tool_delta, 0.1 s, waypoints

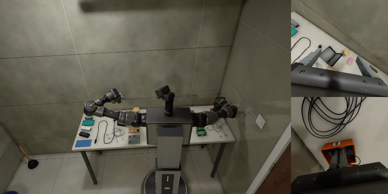R 733 1492 1511, 10 98 18, -99 10 1, 4. L -305 1138 1428, -3 73 68, 92 -26 31, 110. Base. Camera 2318, -2 61 79, 100 4 0

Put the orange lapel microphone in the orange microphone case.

R499501501500500562502 L500500500 B500500500
